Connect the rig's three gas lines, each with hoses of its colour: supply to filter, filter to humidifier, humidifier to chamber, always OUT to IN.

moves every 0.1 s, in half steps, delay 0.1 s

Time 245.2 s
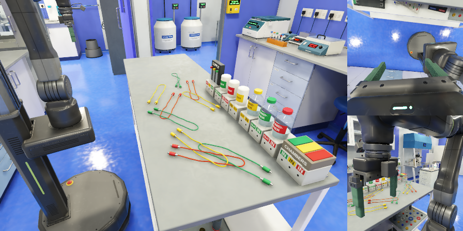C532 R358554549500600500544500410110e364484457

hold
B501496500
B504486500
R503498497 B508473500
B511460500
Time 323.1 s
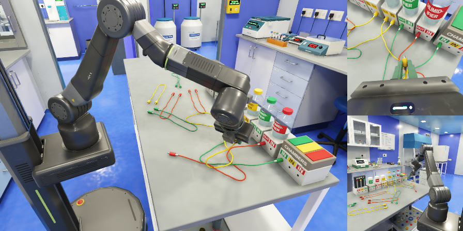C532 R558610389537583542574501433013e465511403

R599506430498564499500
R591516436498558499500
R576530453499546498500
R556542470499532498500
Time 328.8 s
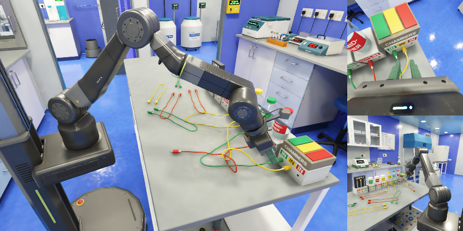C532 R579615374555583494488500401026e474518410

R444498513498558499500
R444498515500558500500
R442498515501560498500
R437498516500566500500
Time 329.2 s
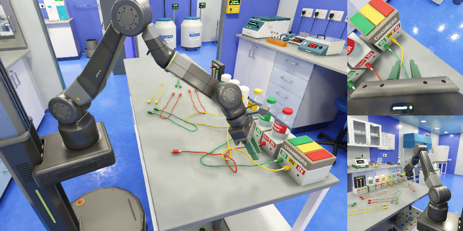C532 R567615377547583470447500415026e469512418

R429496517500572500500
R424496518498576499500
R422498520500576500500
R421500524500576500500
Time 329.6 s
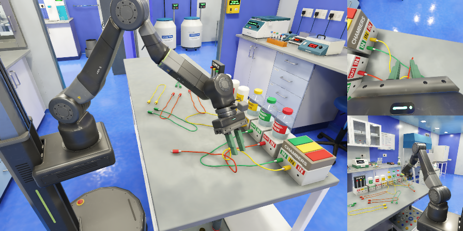C532 R552615380526583450412499453026e467509424

R420500525500578500500
R420498527500578500500
R419498529500576500500
R419500529502576501500
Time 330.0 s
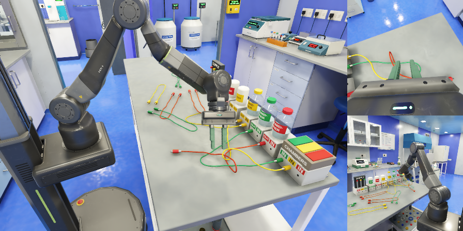C532 R535615386495583444400500509026e467510429

R421500532502578501500
R422500534502578501500
R423500537502578501500
R426502535502576501500
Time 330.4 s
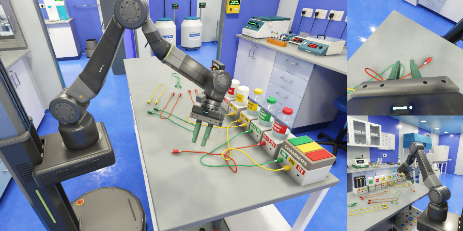C532 R518615392466583456421500561026e467510430

R432504535502572501500
R441508531502562501500
R453516526502548501500
R468522518500532500500
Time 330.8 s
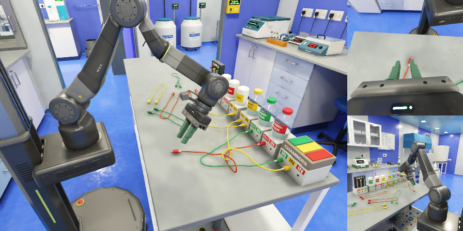C532 R504616399448583479462500593026e465508427

R483522508500516500500
R493516504502506501500
R498506501
hold
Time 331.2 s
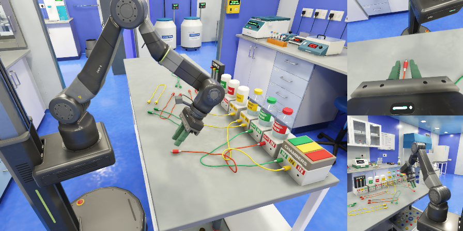C532 R500620402445583487477500597026e466509426

R498500501
R498500501
hold
hold
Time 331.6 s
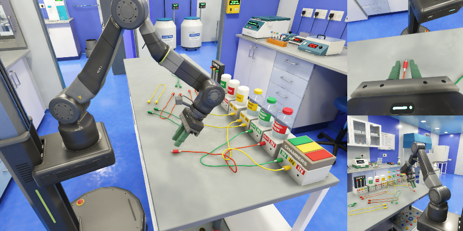C532 R500621402445583488477499597026e467509426

R500512500
R504526501498502499500
R504536501
R504538501
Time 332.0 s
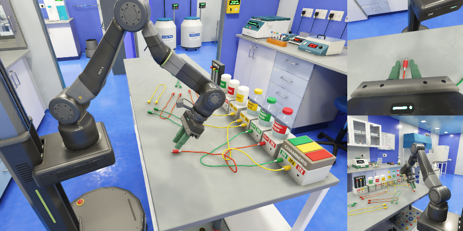C532 R501625402445583488478500598026e469511426

R500532500
R498522499501500498500
R498512501
R498506501
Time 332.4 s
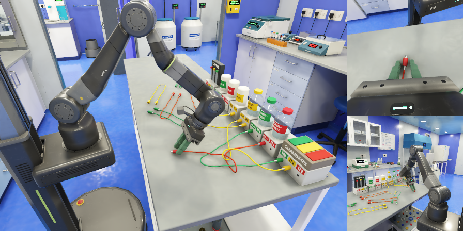C532 R501631401445583488478500598026e473515426

hold
R498500501
R498500501500500500474
hold
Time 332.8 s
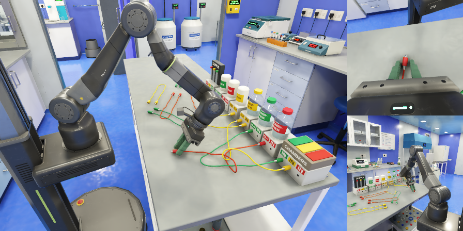C532 R501632402445583488478500598026e473515426

hold
hold
hold
hold
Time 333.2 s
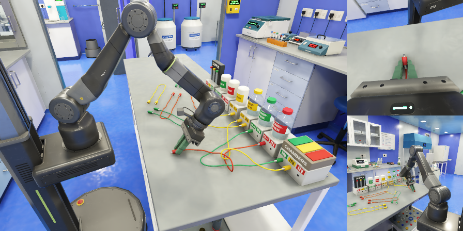C532 R501632402445583488478500598013e473515426

hold
R498476499
R498450499
R501428498500494500500
R508418494500486500500
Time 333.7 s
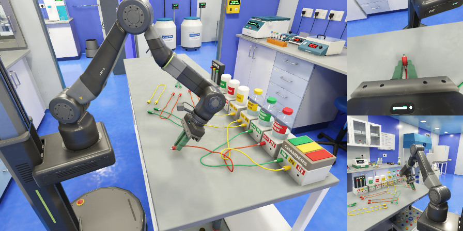C532 R501625401446583488478500597013e471513426

R529426479500464500500
R549446466500442500500
R561472461500432500500
R563490460498428499500
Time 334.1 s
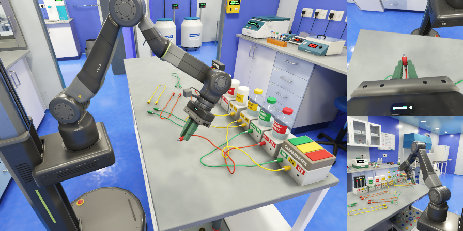C532 R510611396452583471448500585013e465508428

R563498460498428499500
R565498460501428498500
R565498460501426498500
R567498463499426498500
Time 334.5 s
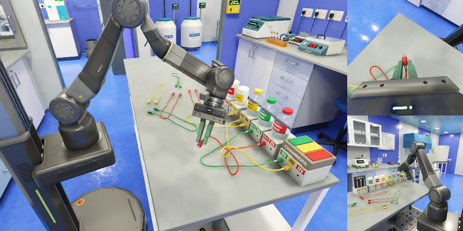C532 R524611387474583451411499546013e466509429

R568498465499428498500
R567498467500428500500
R567498467500426500500
R567498467501426498500
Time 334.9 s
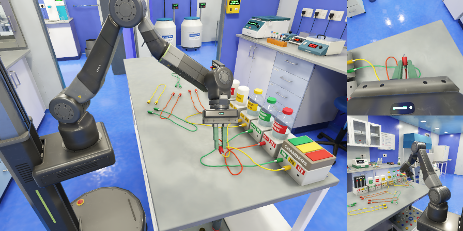C532 R540610379504583444400499492013e465508426

R566500471501428498500
R566500473502428499500
R566498473502428499500
R564496472501428498500
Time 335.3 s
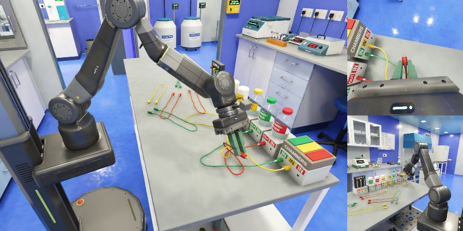C532 R555610373532583455419499441013e465508421

R556496476501432498500
R552496479501438498500
R547498480500442500500
R547498482500442500500
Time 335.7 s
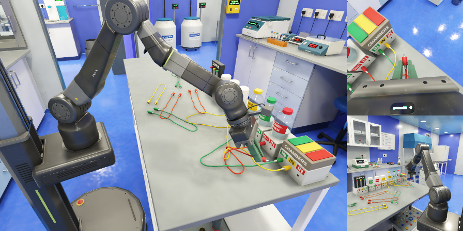C532 R568610367550583476456500410013e467511413

R548498484500440500500
R552502483500436500500
R552510483500436500500
R549528489501446498500
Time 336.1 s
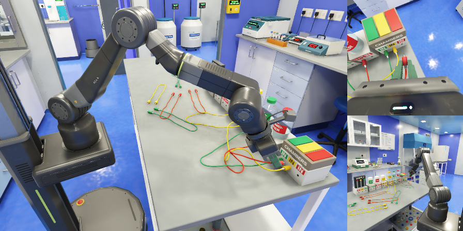C532 R580611363555583501501500400013e473518404

R541544495501460498500
R527544499499478498500
R513534499498490499500
R504520501
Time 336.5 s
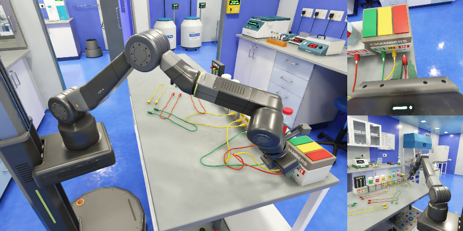C532 R588620362554583514526500403013e481532396

R502512501500500500500
R499504502
R498500501
hold
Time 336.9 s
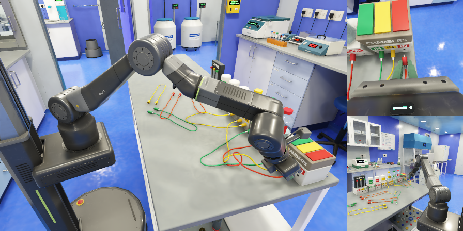C532 R589623362554583515526500404013e483535396

hold
hold
hold
hold
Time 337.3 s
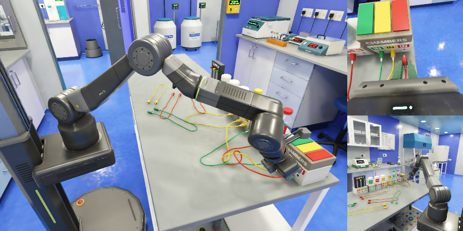C532 R589623362554583515526500404013e483535396

R503500503
R507504504
R511508505
R513508504
R511510505
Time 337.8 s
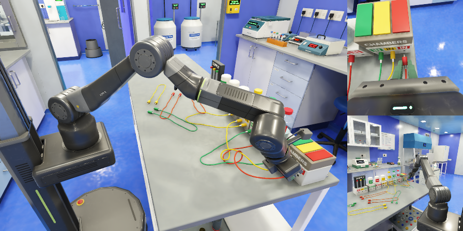C532 R590624362554583515526500404013e484537396

R507510504
R505508504
R505504504
R507498504501500498500
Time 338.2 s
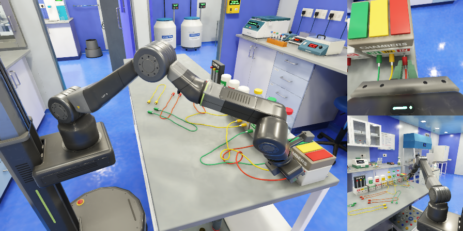C532 R593627363554583515526500404013e486540396

R507494504
R511494505501500496500
R513496506
R517496507
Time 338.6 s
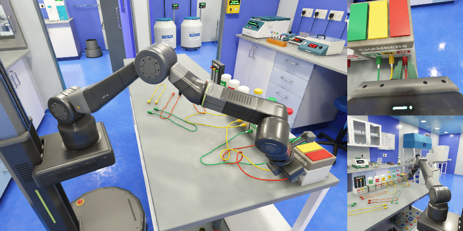C532 R594627363554583515526500404013e487541396

R521496508500500494500
R523498508
R526496509502502492500
R530496511
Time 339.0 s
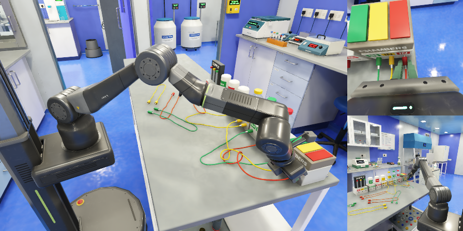C532 R595627363554583515527500404013e488542396

R532496511501502490500
R532496511
hold
hold
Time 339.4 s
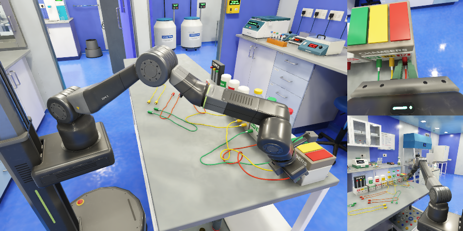C532 R596627364554583516526501404013e488543396

R509498505499500496500
R496498501498500499500
R494500500
R495500503500500500500
hold
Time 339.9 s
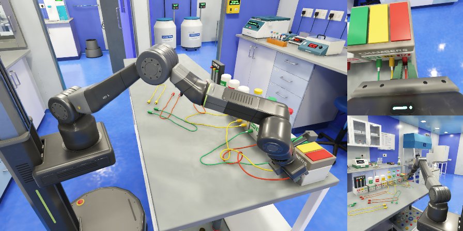C532 R596627364554583515526500404013e488542397

hold
R495500503499500502513
hold
hold
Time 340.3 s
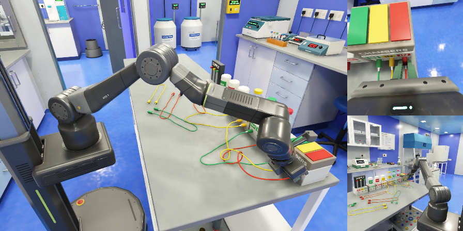C532 R596627364554583515526500403013e488542397

hold
hold
hold
R492484498
